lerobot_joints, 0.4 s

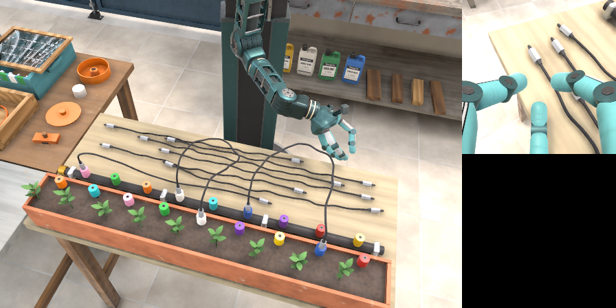R joints -25 -18 107 76 -54 44, 363 264 67, 63 55 -55, 45 -84 -32, 30, tips 0 -23 153, 20 12 152, -20 12 152. Torso joints 715. Base. Camera 1106 -78 982, -63 0 -78, 0 100 0
{"j1.pos": -24.9, "j2.pos": -18.5, "j3.pos": 106.6, "j4.pos": 75.9, "j5.pos": -54.0, "j6.pos": 44.4, "grip.pos": 20, "thumb_x.pos": 0.0, "thumb_y.pos": -22.9, "thumb_z.pos": 152.5, "index_x.pos": 20.0, "index_y.pos": 11.5, "index_z.pos": 152.2, "middle_x.pos": -20.1, "middle_y.pos": 11.6, "middle_z.pos": 152.4, "t1.pos": 715.3, "forward.pos": 0.0, "left.pos": 0.0, "turn_left.pos": 0.0}

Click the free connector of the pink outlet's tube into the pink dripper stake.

{"j1.pos": -21.5, "j2.pos": -19.2, "j3.pos": 103.4, "j4.pos": 92.7, "j5.pos": -44.1, "j6.pos": 57.9, "grip.pos": 20, "thumb_x.pos": 0.0, "thumb_y.pos": -23.0, "thumb_z.pos": 152.5, "index_x.pos": 20.5, "index_y.pos": 11.8, "index_z.pos": 152.8, "middle_x.pos": -19.6, "middle_y.pos": 11.7, "middle_z.pos": 152.4, "t1.pos": 715.3, "forward.pos": 0.0, "left.pos": 0.0, "turn_left.pos": 0.0}
